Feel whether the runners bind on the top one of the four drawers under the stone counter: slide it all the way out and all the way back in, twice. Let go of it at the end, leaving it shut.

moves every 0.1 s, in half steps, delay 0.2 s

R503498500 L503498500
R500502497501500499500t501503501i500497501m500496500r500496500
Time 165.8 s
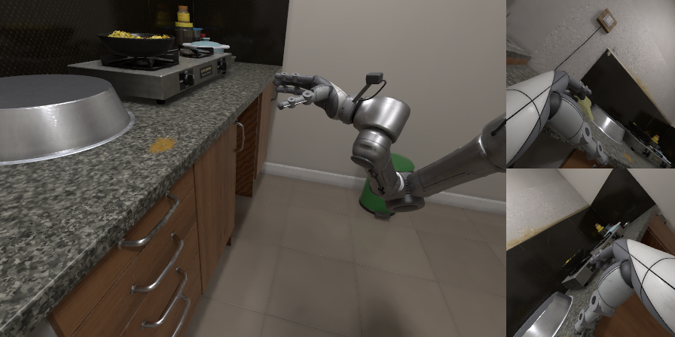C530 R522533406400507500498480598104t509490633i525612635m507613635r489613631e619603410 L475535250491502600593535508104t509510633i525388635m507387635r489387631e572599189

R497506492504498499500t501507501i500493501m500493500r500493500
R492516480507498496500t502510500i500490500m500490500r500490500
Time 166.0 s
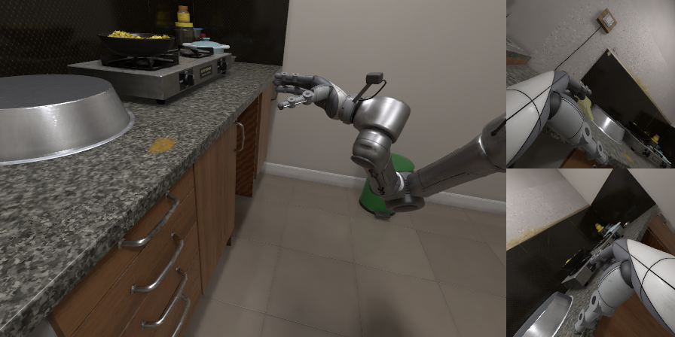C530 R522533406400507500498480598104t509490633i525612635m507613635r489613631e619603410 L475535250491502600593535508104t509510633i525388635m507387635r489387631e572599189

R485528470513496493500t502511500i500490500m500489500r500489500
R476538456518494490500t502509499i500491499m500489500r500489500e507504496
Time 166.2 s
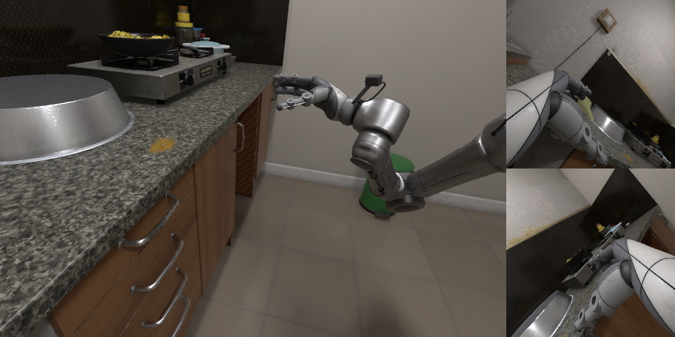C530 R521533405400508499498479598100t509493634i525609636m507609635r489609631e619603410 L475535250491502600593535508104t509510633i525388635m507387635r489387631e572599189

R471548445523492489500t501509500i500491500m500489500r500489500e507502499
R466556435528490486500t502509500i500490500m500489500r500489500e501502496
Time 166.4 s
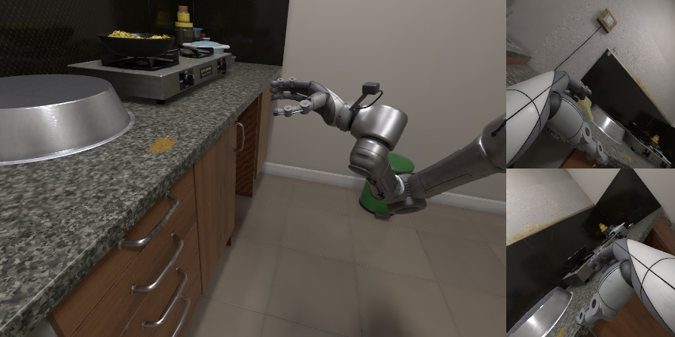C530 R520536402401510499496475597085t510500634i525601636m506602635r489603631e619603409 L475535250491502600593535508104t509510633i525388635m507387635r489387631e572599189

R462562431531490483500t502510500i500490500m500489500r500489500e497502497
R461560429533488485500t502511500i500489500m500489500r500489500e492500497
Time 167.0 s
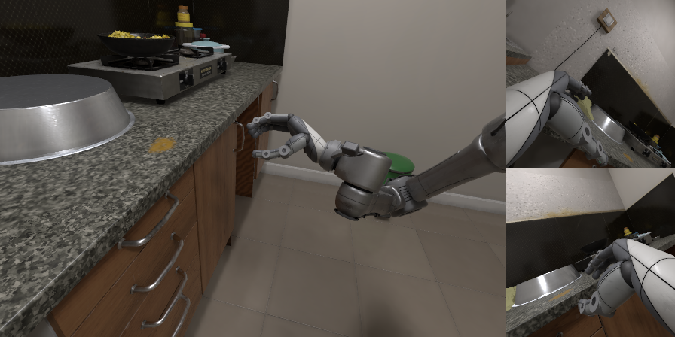C530 R507556380404528496481446582044t514520634i525581636m506580635r489580631e618604407 L475535250491502600594535508104t509510633i525388635m507387635r489387631e572599189

R465550439535488487500t501503500i500496500m500497500e472492500
R466546440535490487500t500504499m500498500e466492500
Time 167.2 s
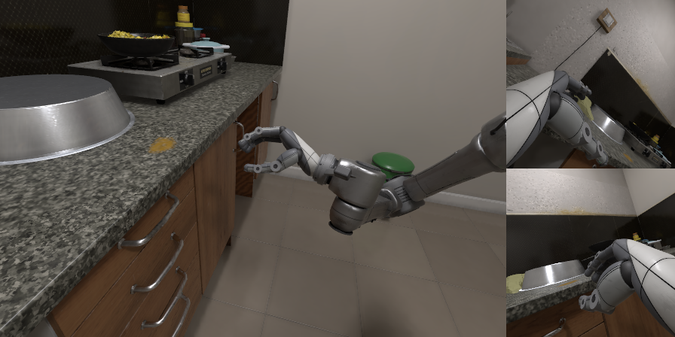C530 R503562374406533497476437574035t514525635i525576636m506576635r489576631e616604407 L475535250491502600593535508104t509510633i525388635m507387635r489387631e572599189

R466544443537490489500t501513497i499492498m500496499e465490498
R468540448535490490500t500503499i500498499m500499499e465490498
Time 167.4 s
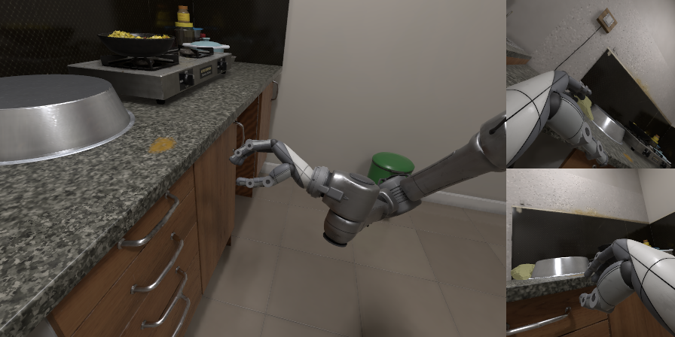C530 R500568367407537498470429564030t515528634i525573636m506573635r489574631e613604407 L475535250491502600594535508104t509510633i525388635m507387635r489387631e572599189

R469538449535490490500t500498501i500501500m500499500e465488498
R470536450537492492500m500501501e463486497
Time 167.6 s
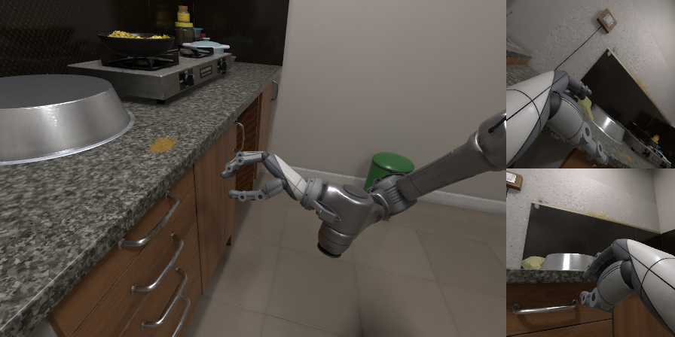C530 R497571363408540500467424556025t515531634i525572635m506573635r489573631e609603406 L475535250491502600593535508104t509510633i525388635m507387635r489387631e572599189

R470534453538492493500t499496501e463486497
R473530459535492493500e465488498
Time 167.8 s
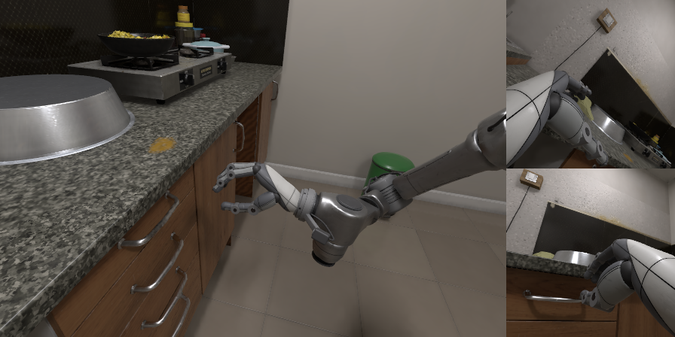C530 R493577356410543503462417541024t515531634i525571635m506572635r489573631e606602406 L475535250491502600593535508104t509510633i525388635m507387635r489387631e572599189

R478526463531492494500e467488498
R480520469527492496500
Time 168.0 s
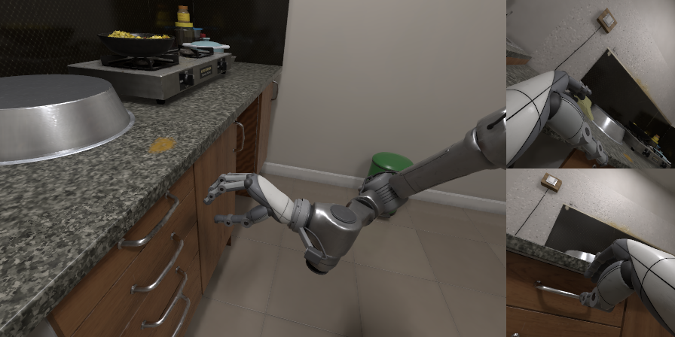C530 R489580352411545507459413529027t515529634i525572635m506572636r489573631e602600405 L475535250491502600594535508104t509510633i525388635m507387635r489387631e572599189

R486516474523494497500
R490510484517496497500
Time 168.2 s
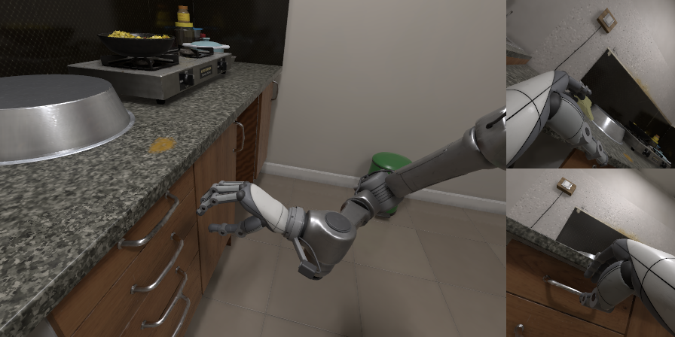C530 R487583348411545510457412518028t515529634i525572635m506572636r489573631e598599405 L475535250491502600594535508104t509510633i525388635m507387635r489387631e572599189

R496506490510498499500
R497500497506498500500
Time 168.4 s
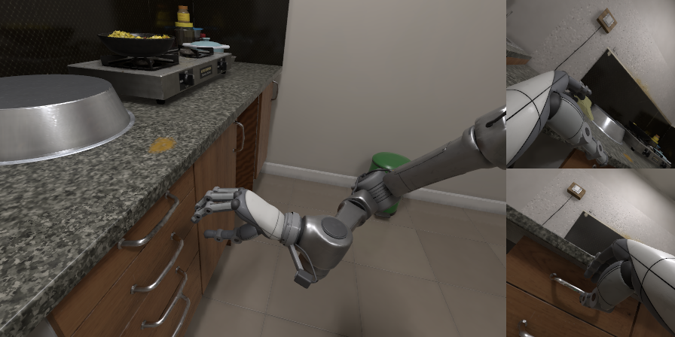C530 R485585345412545512456411510028t515529634i525572635m506572636r489573631e596598404 L475535250491502600593535508104t509510633i525388635m507387635r489387631e572599189

hold
R501498501
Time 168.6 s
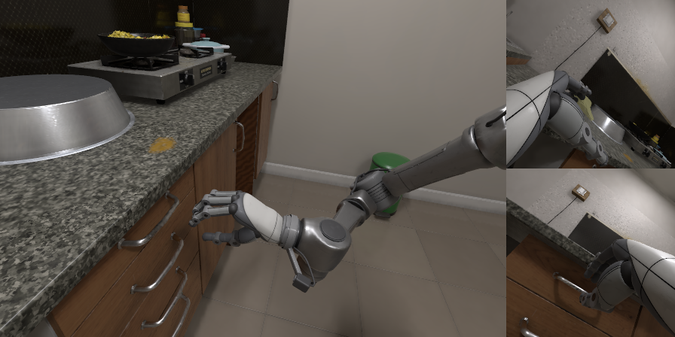C530 R485586345412545513455411507028t515529634i525572635m506572636r489573631e595598404 L475535250491502600593535508104t509510633i525388635m507387635r489387631e572599189

hold
hold
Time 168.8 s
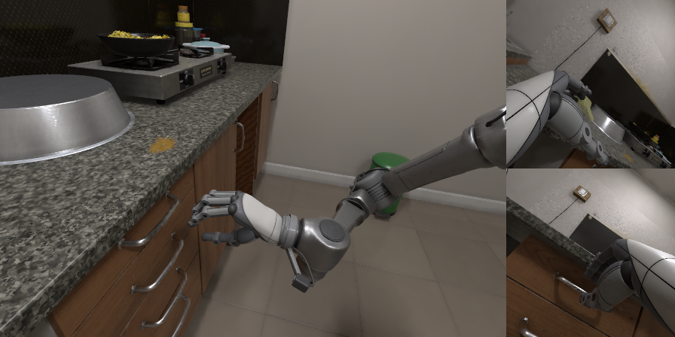C530 R485586345412545513455411506028t515529634i525572635m506572636r489573631e595598404 L475535250491502600593535508104t509510633i525388635m507387635r489387631e572599189

hold
hold
R504496501
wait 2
R497500503
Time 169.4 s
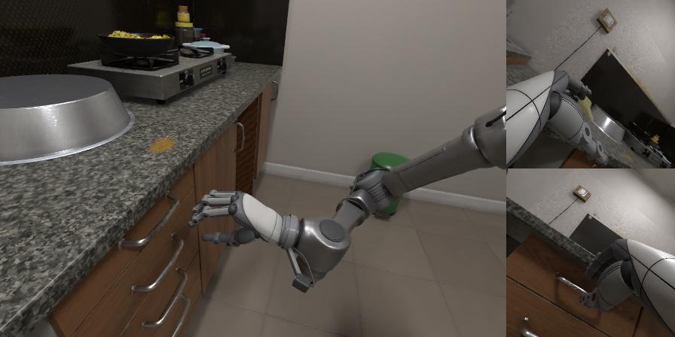C530 R485585344412545513455411506028t515529634i525572635m506572636r489573631e595598404 L475535250491502600593535508104t509510633i525388635m507387635r489387631e572599189

R473506513
R449510522e473484501
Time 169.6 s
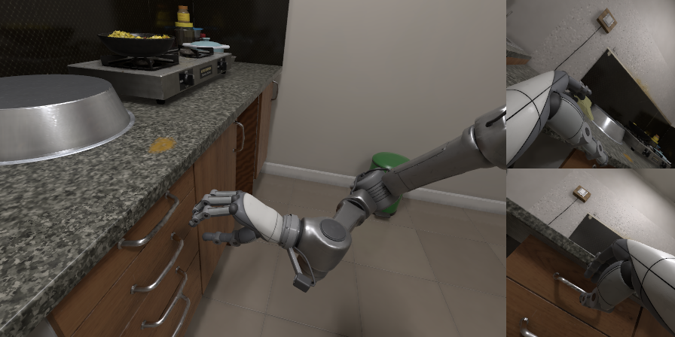C530 R485585345412545513455411506028t515529634i525572635m506572636r489573631e595598404 L475535250491502600593535508104t509510633i525388635m507387635r489387631e572599189

R435514528e465480501
R436514527e465480498 L501498501
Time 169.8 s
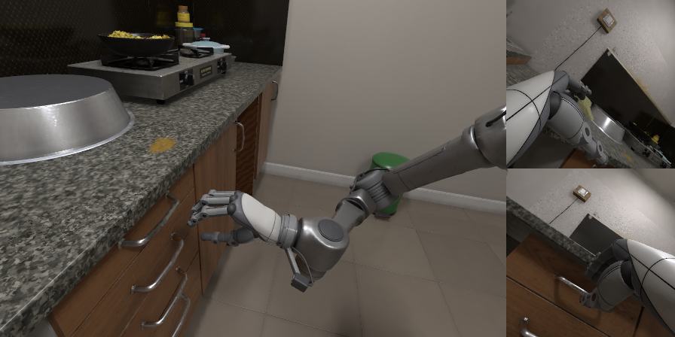C530 R484586345412545513455411506028t515529634i525572635m506572636r489573631e594597404 L475535250491502600593535508104t509510633i525388635m507387635r489387631e572599189

R445514521e469484494
R453510515e473486493
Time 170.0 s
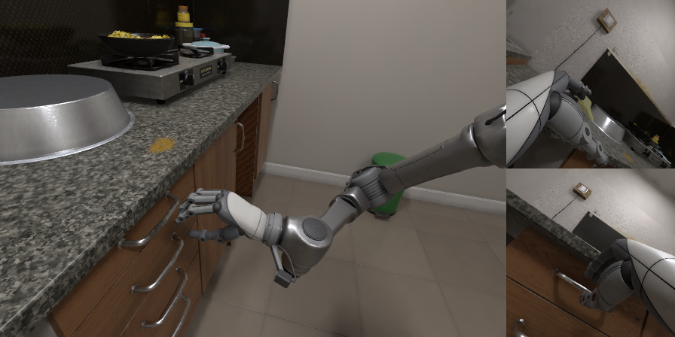C530 R478587347412545513455411506028t515529634i525572635m506572636r489573631e590595405 L475535250491502600593535508104t509510633i525388635m507387635r489387631e572599189

R462510513e477490491
R470508510t500502500i500499500m500498500r500498500e480492491
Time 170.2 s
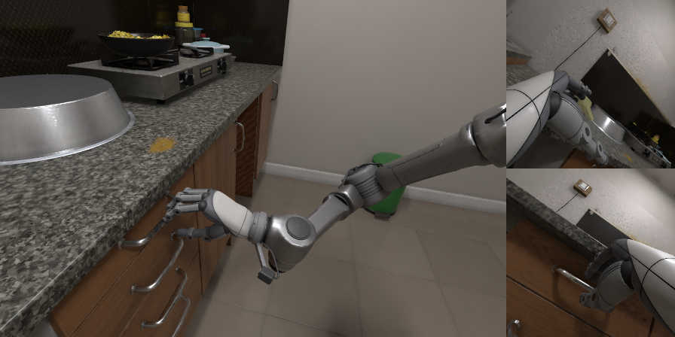C530 R469589350412545513455411506028t515529634i525572635m506572636r489573631e587594404 L475535250491502600594535508104t509510633i525388635m507387635r489387631e572599189

R479506507t501506500i500496500m500494500r500495500
R487502504r500495500
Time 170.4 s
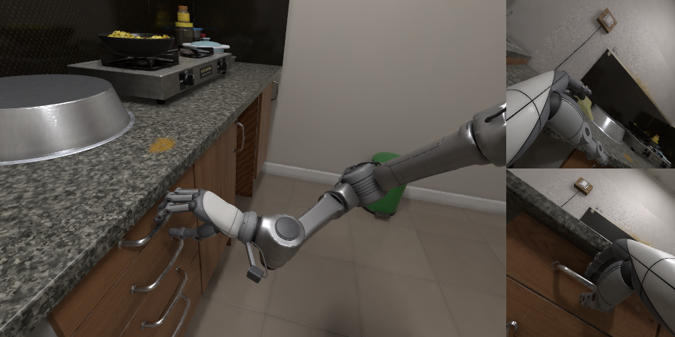C530 R465590352412545513455411506028t515529634i525572635m506572636r489573631e585592403 L475535250491502600593535508104t509510633i525388635m507387635r489387631e572599189

R494498503t501505500i500496500m500495500r500495500
Rt500503499i500499500m500498499
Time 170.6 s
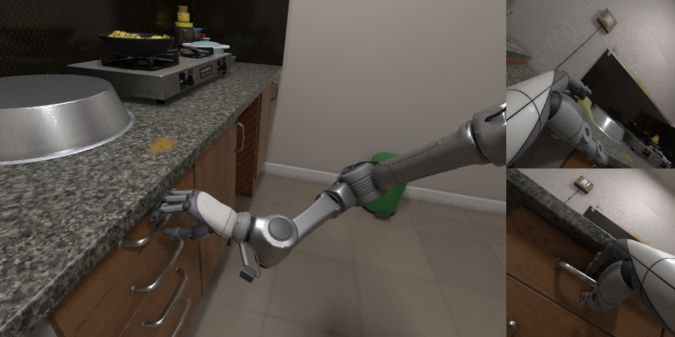C530 R462591352412545513455411506024t515531634i525571635m506570636r489571631e583592403 L475535250491502600594535508104t509510633i525388635m507387635r489387631e572599189

Rt501513496i499493498m500496498
Rt500501500i500498500m500498500r500498500
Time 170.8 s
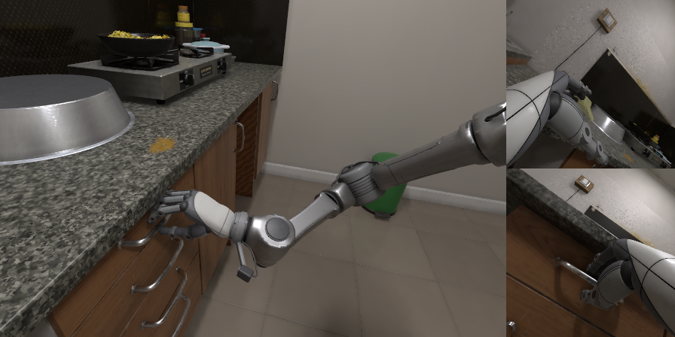C530 R462592353412545513455411506018t516534634i525569635m506567636r489569631e583592403 L475535250491502600594535508104t509510633i525388635m507387635r489387631e572599189

Rt500501501i500497500m500496500r500495500
Ri501499501m500497501r500495500
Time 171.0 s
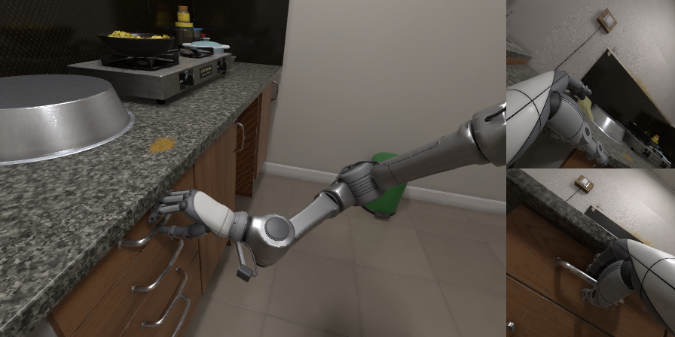C530 R461591353412545513455411506012t517538633i524567635m506565635r489567631e583592403 L475535250491502600593535508104t509510633i525388635m507387635r489387631e572599189

Rt500501501i501497500m500495500r500495500
Rt501504500i500496500m500495500r500495500
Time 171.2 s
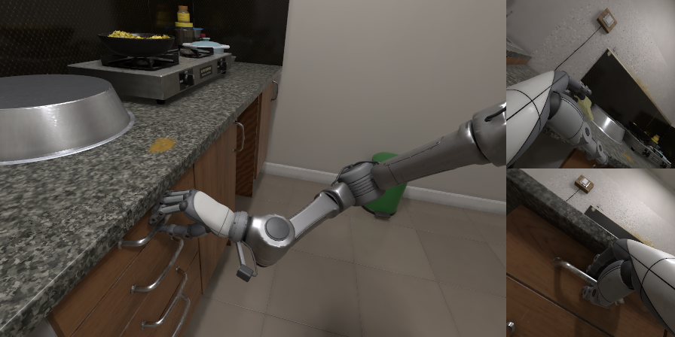C530 R461591353412545513455411506009t517539633i524565635m506563635r489565631e583592403 L475535250491502600593535508104t509510633i525388635m507387635r489387631e572599189

Rt501504500i500496500m500495500r500495500
Rt501504500i500496500m500496500r500495500
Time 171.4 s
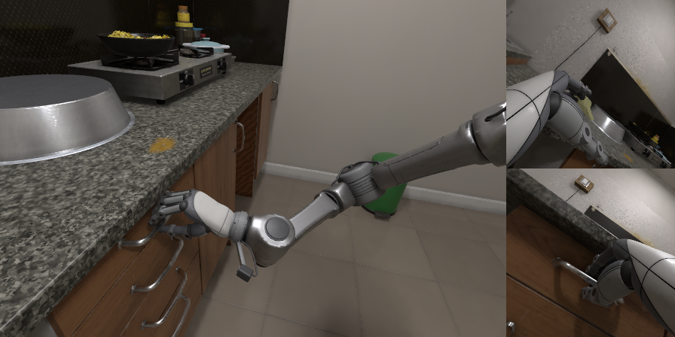C530 R461591353412545513455411506007t517539634i525563635m506561635r489561631e583592403 L475535250491502600593535508104t509510633i525388635m507387635r489387631e572599189

Rt501504500i500495500
Ri500499500m500499500r500499500
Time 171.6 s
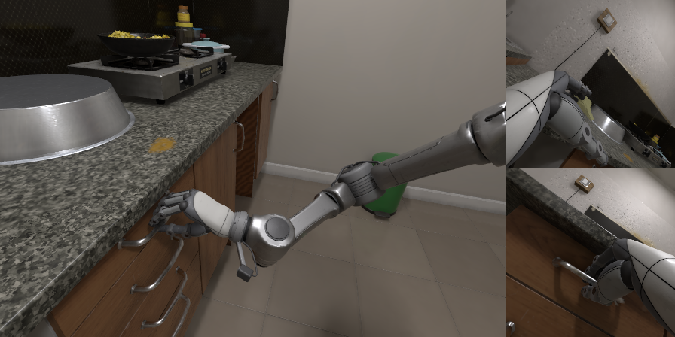C530 R461591353412545513455411506002t517541634i525561635m506557635r489558632e583592403 L475535250491502600593535508104t509510633i525388635m507387635r489387631e572599189

Rt501510496i498494497m500497498r500497499
R503500500t502523489i497486493m500493496r500495498
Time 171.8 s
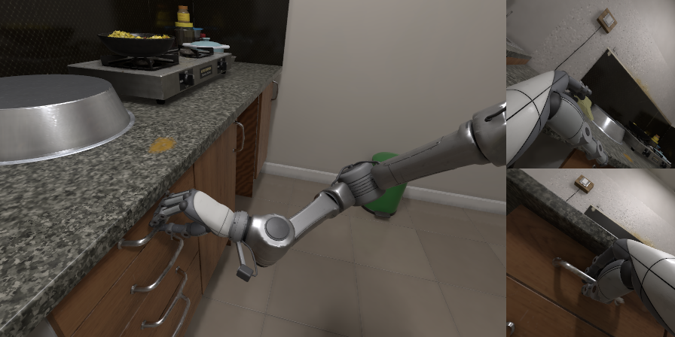C530 R461591353412545513455411506000t517543634i525560636m506556635r489557632e583592403 L475535250491502600593535508104t509510633i525388635m507387635r489387631e572599189

Rt505535479i496478489m499489494r500493497
Rt504535479i496477489m499489494r500493497
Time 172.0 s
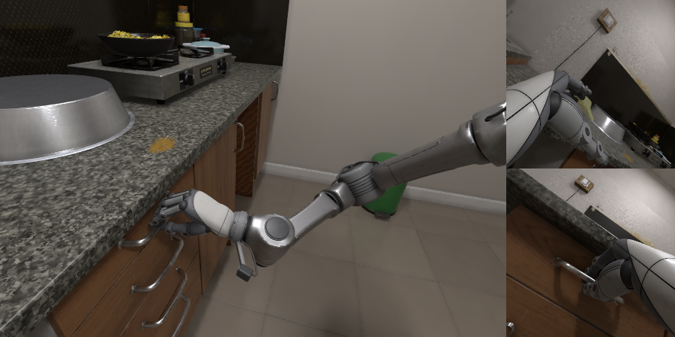C530 R461591353412545513455411506000t518546634i525560636m506555635r489556632e583592403 L475535250491502600593535508104t509510633i525388635m507387635r489387631e572599189

Rt504534479
R513490496t504533480
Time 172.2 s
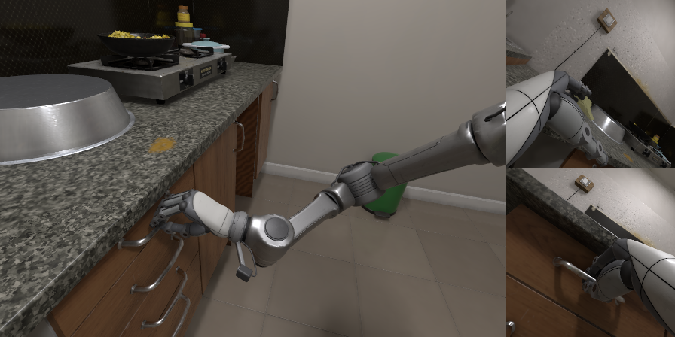C530 R461592353412545513455411506000t519549632i524558635m507553634r489554631e583592402 L475535250491502600594535508104t509510633i525388635m507387635r489387631e572599189

R523486494t504533479i496477488
R542486489t504533479i496476488m499493496
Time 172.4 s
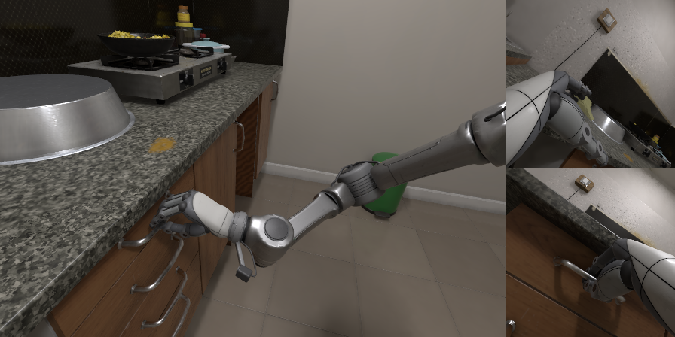C530 R461592353412545513455411506000t519551631i525559635m506550632r489554631e583592403 L475535250491502600594535508104t509510633i525388635m507387635r489387631e572599189

R565486483t504534479
R591486478t504533479e547522513
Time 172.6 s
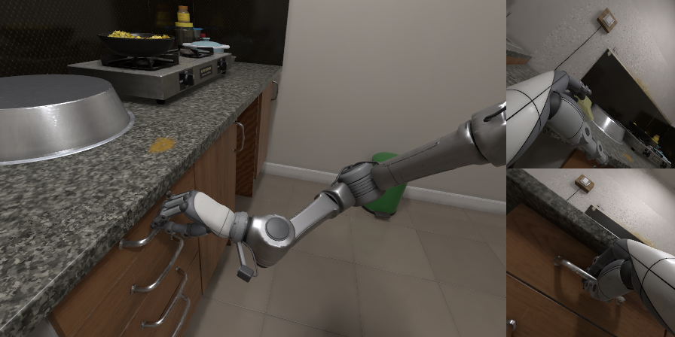C530 R462592353412546513455411506000t519551632i525559635m507550632r488554631e583592403 L475536250491502600594534508104t509510633i525388635m507387635r489387631e572599189

R605486475t504534479e552522513
R609488474t504535479i497477489e558524510
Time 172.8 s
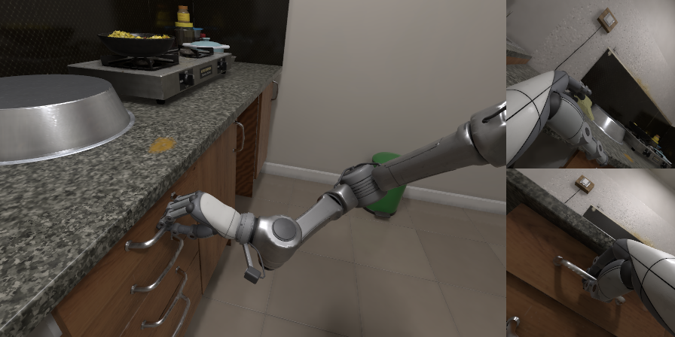C530 R465592352412546513454411506000t519550632i524559635m507550632r488554631e587594404 L475536250491502600594534508104t509510633i525388635m507387635r489387631e572599189

R612488474t505535479e562526506
R615488474t505535479e562526503
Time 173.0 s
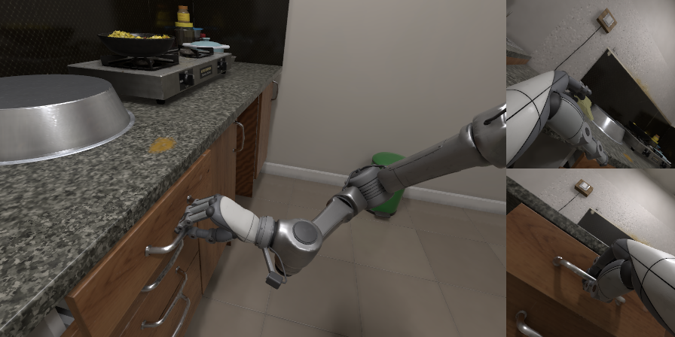C530 R477592349412546513455411506000t519550632i524558635m507549632r489553631e592596405 L475535250491502600594535508104t509510633i525388635m507387635r489387631e572599189

R615488474t505536478e564526502
R615488474t505536478r500496498e565524497
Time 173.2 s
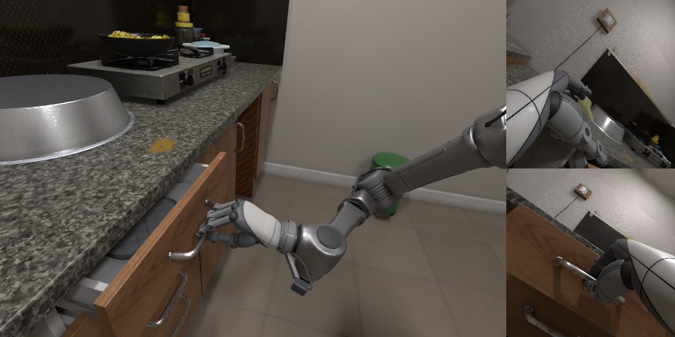C530 R485592347412546513455411506000t519549632i524558635m507549632r489553631e599599406 L475535250491502600594535508104t509510633i525388635m507387635r489387631e572599189

R615490474t505536478e565522495
R615490474t505536478e565522492
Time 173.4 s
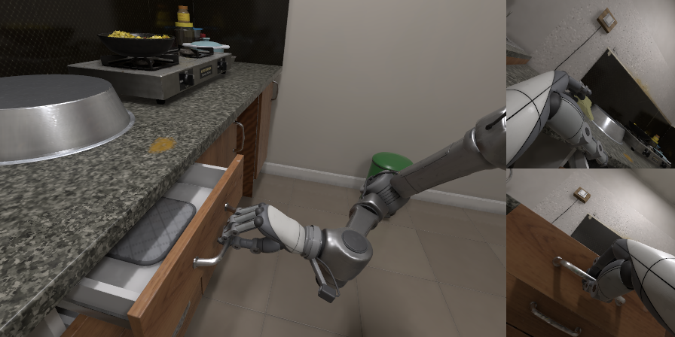C530 R499592344412546513455411506000t518549632i524558635m507548632r489553631e606601407 L475535250491502600594535508104t509510633i525388635m507387635r489387631e572599189

R615490474t505536478e567520490
R613490475t505536478e567518488
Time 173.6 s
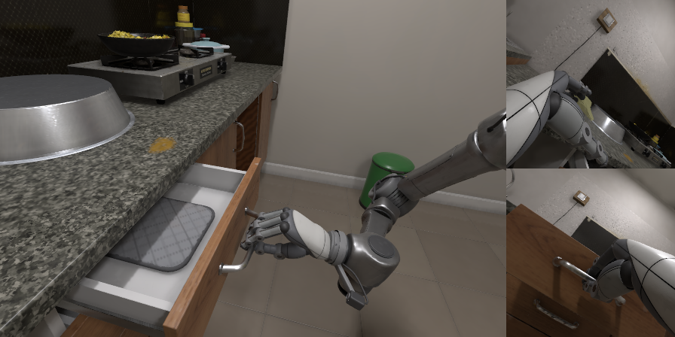C530 R510592341412545513455411506000t518549632i524558635m507548632r488553631e613604406 L475535250491502600594535508104t509510633i525388635m507387635r489387631e572599189

R613490475t505536478i497477488r501495498e568516486
R613490475t505536478e569514485
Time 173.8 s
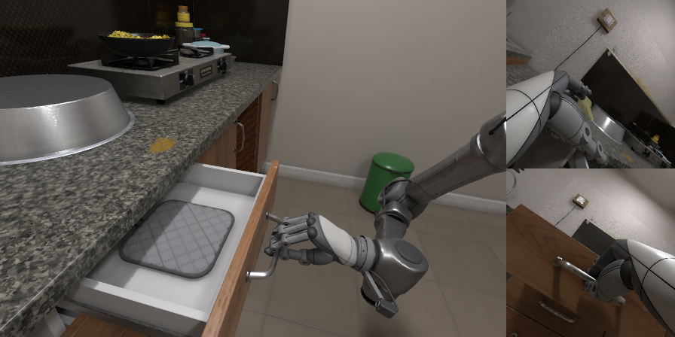C530 R519592339412545513455411506000t518549632i524557635m507548632r488553631e620606406 L475535250491502600594535508104t509510633i525388635m507387635r489387631e572599189

R613490475t505536478e572510485
R615490474t505536478e575508482
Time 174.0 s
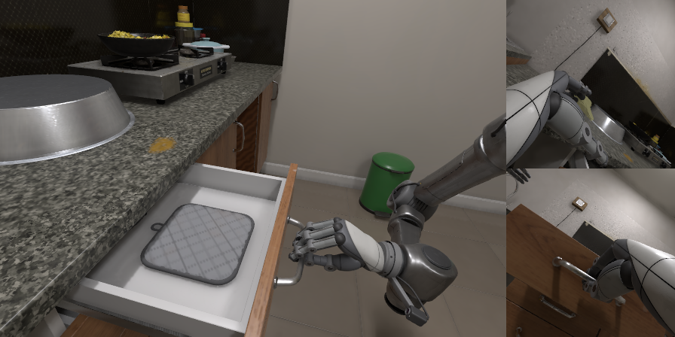C530 R533592336412545513455411506000t518549632i524557635m507548632r488552631e627607405 L475535250491502600594535508104t509510633i525388635m507387635r489387631e572599189

R613492475t505536478e575506482
R610492475t505537478e575502482
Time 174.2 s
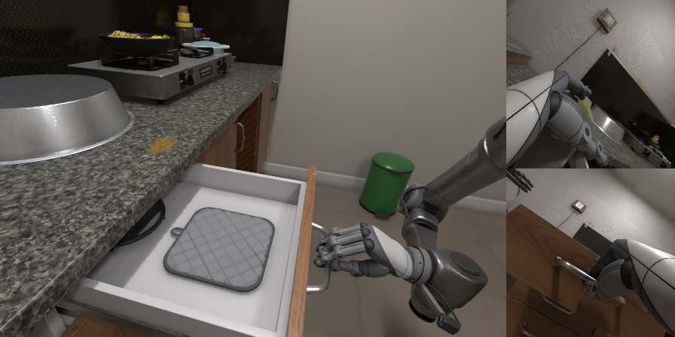C530 R544591333412545513455411506000t518549632i524557635m507548632r489552631e635608403 L475535250491502600594535508104t509510633i525388635m507387635r489387631e572599189

R603492476t505537478e569500482
R588492481t505537478e559496486
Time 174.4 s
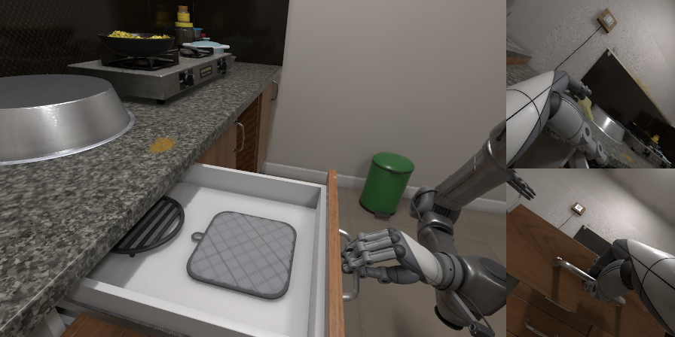C530 R552591331412545513455411506000t518549632i524557635m507548632r489552631e643609402 L475535250491502600594535508104t509510633i525388635m507387635r489387631e572599189

R571492483t505537478e547496487
R548492489t505537478r500495498
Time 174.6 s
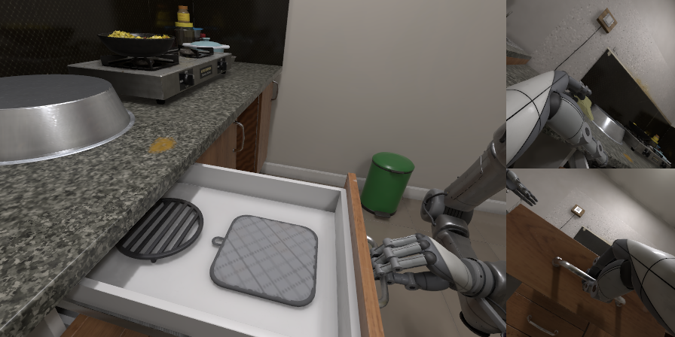C530 R566591328412545513456411506000t518548632i524557635m507548632r489552631e650609401 L475535250491502600594535508104t509510633i525388635m507387635r489387631e572599189

R533492493t505537478
R520492497t505537478
